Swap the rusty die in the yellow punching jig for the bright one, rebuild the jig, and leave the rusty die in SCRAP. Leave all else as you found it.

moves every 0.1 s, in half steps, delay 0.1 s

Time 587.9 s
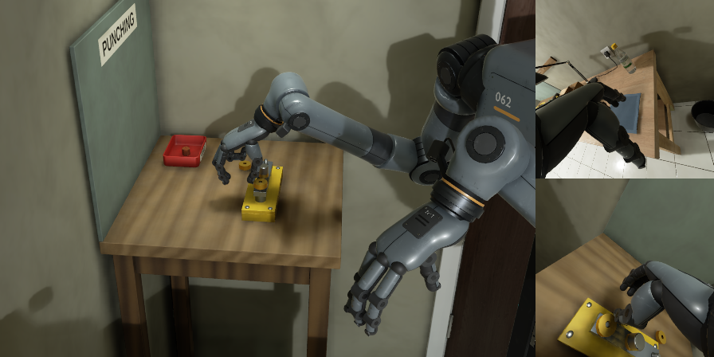C530 R486688576500600500401500511036t516524623i526576625m506576625r487540566e589681580 L539644419501600500589500545096t517513622i529394623m506393625r482393621e627634378

R542500487t500494501
R532500470t501492501
R513502459t503493501
R490500459
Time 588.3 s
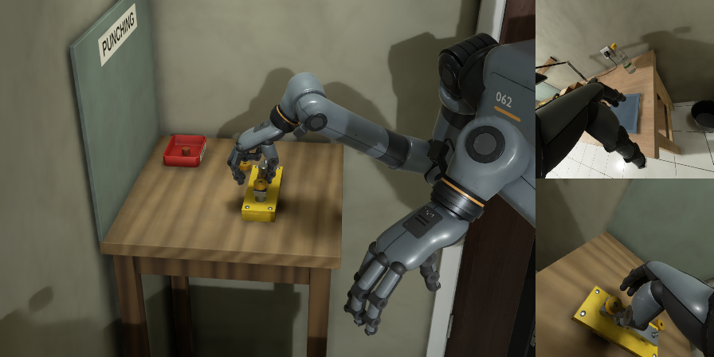C530 R493688573500600500401500511043t514516623i526576625m506576625r487540566e595681579 L539644419501600500589500545096t517513622i529394623m506393625r482393621e626634379

R470500468t503500500 L499500496
R455500486t502503500
R455500512t501506500 L499500503
R466500531t499508500
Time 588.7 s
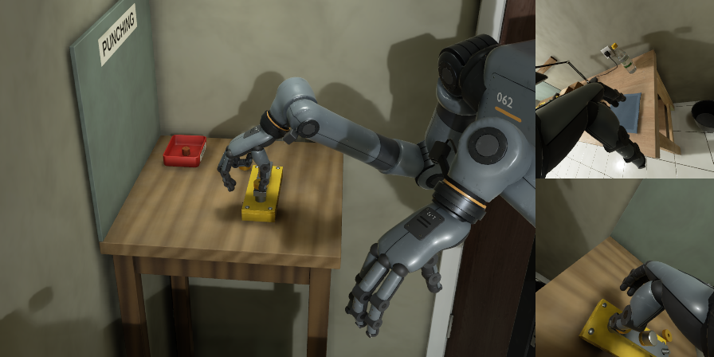C530 R486688567500600500401500511049t520510624i526576625m506576625r487540566e589682577 L540644418500600500589500545096t517513622i529394623m506393625r482393621e627634378

R487500541t496508499
R512502545t494505499
R534502535t494501499 L501498504
R546502516t495497500
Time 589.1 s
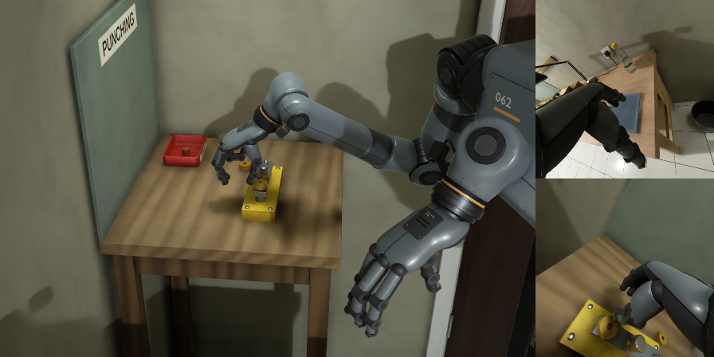C530 R485688575500600499401500511036t519524623i526576625m506576625r487540566e587681579 L539644419501600500589500545096t517513622i529394623m506393625r482393621e627634378

R543502491t497494501
R534502469t499492501 L501500496
R524500466t501494501
R520500478
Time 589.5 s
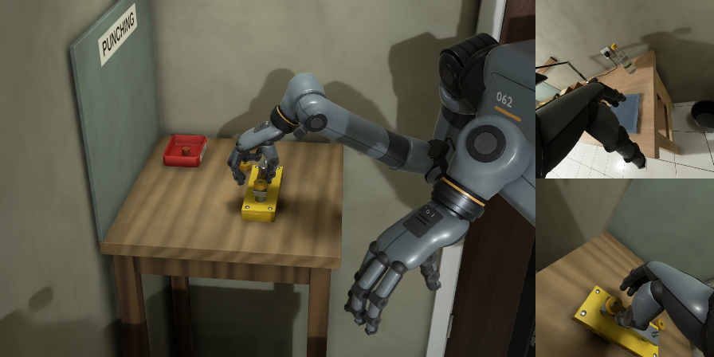C530 R494688572500600500401500511043t514517623i526576625m506576625r487540566e596682578 L539644419500600500589500545096t517513622i529394623m506393625r482393621e626634379

R513500489t503499500
R506500498t502501500 L503500501
L501500502
R501500502
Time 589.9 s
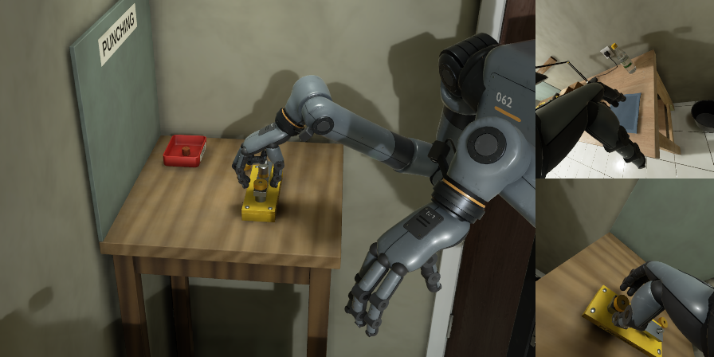C530 R495688571500600500401500511043t516517624i526576625m506576625r487540566e597682577 L540644419501600500589500545096t517513622i529394623m506393625r482393621e627634378

hold
hold
hold
R492500503
R484500502
